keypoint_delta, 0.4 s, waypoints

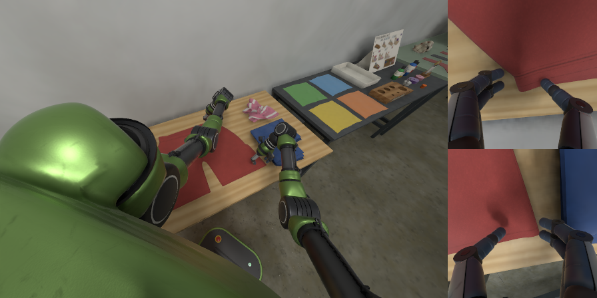R 208 727 433, 0 100 0, 96 0 28, 55, tips 0 -37 146, 12 35 146, -12 35 146. L -71 726 752, -3 98 19, -99 0 -15, 60, tips 0 39 146, 12 -38 146, -12 -38 146. Base. Head 34 54. Camera 1558, 0 81 58, 100 0 0

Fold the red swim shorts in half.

R500514501t500500500i500500500m500500500 L500514501496499499505499500t500500499i500500500m500500500 B500500500
